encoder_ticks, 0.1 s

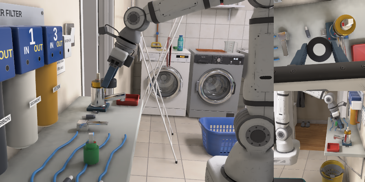R joints 15 -2 112 6 46 -12, 523 -109 121, 41 -4 -91, -10 -99 0, 54. Torso joints 302. Camera 424 739 311, 0 -97 -25, -100 -1 3
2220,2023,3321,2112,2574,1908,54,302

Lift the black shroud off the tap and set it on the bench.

2192,2021,3409,2102,2487,1944,44,302
